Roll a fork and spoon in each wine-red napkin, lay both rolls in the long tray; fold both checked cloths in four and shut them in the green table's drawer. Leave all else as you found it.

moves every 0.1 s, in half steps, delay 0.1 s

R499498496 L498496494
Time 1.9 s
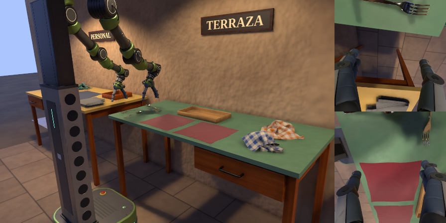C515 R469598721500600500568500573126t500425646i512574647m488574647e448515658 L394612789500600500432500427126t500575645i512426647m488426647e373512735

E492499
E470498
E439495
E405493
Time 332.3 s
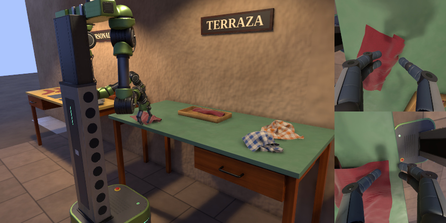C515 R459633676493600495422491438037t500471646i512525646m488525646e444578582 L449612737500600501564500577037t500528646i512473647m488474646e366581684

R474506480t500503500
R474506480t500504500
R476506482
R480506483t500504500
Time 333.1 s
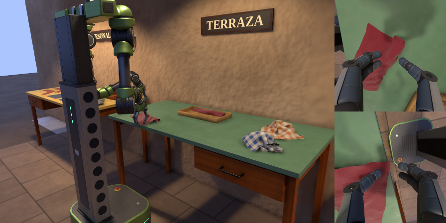C515 R454633673493600495422491438035t500473645i512525646m488525646e447577578 L450612737500600501564500577037t500528646i512473647m488474646e366581684

R497488494
R497480494
R499474499t500500501
R499480499t500498500
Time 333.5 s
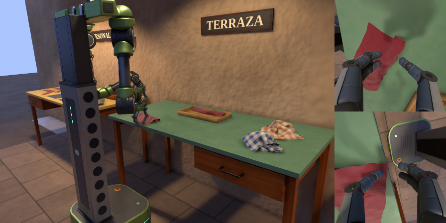C515 R453631672492600494422490438033t500475645i512525646m488525646e447577578 L449612737500600501564500577037t500528646i512473647m488474646e366581684

hold
hold
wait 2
R507496499t500505500i500496500m500496500
R517492497501498499500
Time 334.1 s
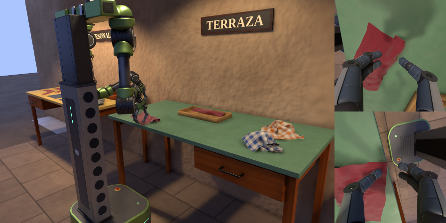C515 R453629672492599494423490438035t500473645i512525646m488525646e446577578 L450612737500600501564500577037t500528646i512473647m488474646e366581684

R534486497t500505500i500496500m500496500
R548482494503496497500t500505500i500496500m500496500
R559476494504494496500t500505500i500496500m500496500
R566474495504492493500t500505500i500496500m500496500
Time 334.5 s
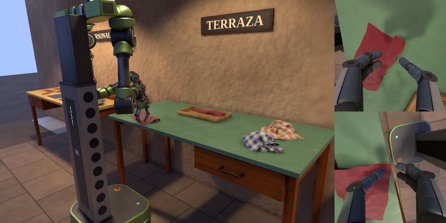C515 R458628672492600495423491437024t500479645i512521646m488521646e444577578 L450612737500600501564500577037t500528646i512473647m488474646e366581684

R569478498504492493500t500505500i500496500m500496500
R572484504504494493500t500505500i500496500m500496500
R571492511504494496500t500505500i500496500m500496500
R572500518504494496500t500505500i500496500m500496500
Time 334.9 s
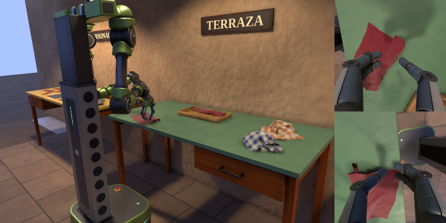C515 R469624671495600496426494433013t500486646i512516646m488516646e439577578 L449612737500600501564500577037t500528646i512473647m488474646e366581684

R572506521504494496500t500505500i500496500m500496500
R572508523503494494500t500505500i500496500m500496500
R568508522503494494500t500505500i500496500m500495500
R564508521504494496500i500495500m500495500
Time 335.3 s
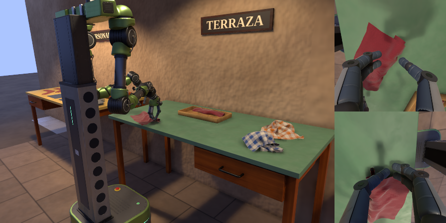C515 R481625675497600499428497431003t500492646i512512646m488512646e436578584 L450612737500600501564500577037t500528646i512473647m488474646e366581684

R551506516503494497500i500495500m500495500
R537504511503496497500i500495500m500495500
R523502505t500502499i500499499m500499499
R510500501t500506497i500497498m500497498
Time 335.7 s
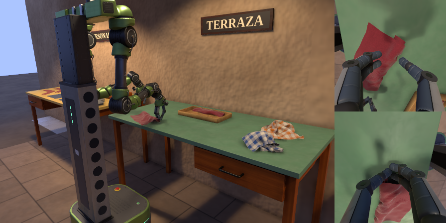C515 R490626678499600500430499429000t500495646i512506647m488506647e437580590 L450612737500600501564500577037t500528646i512473647m488474646e366581684

Ri500496498m500496498
Rt500503499i500498500m500498500
Rt500501500i500499500m500499500
hold
R497502500t500502499
R497504500
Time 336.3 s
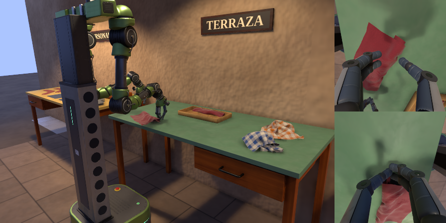C515 R492626678500600500430500428000t500496645i512506646m488506646e437580591 L450612737500600501564500577037t500528646i512473647m488474646e366581684

R497510500
R497514500
R497518503
R497520503
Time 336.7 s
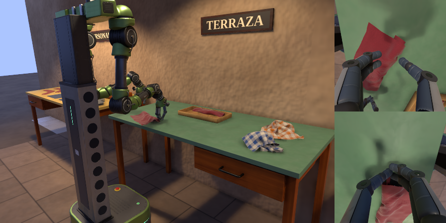C515 R491628678500600500430500428000t500496645i512506646m488506646e437580591 L449612737500600501564500577037t500528646i512473647m488474646e366581684

R497520503
R496518501
R496514501
R496514499
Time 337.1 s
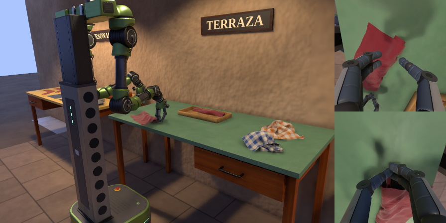C515 R491631679500600500430500428000t500496645i512506646m488506646e437580591 L450612737500600501564500577037t500528646i512473647m488474646e366581684

R497512500
R497510500
R497506503
R496502504
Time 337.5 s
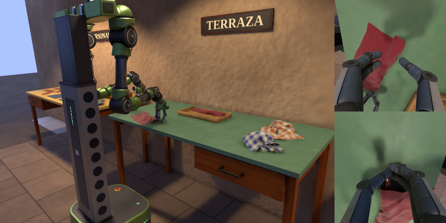C515 R491633679500600500430500428000t500496645i512506646m488506646e437580591 L449612737500600501564500577037t500528646i512473647m488474646e366581684

R493500507
R490500510
R489500514
R487500516
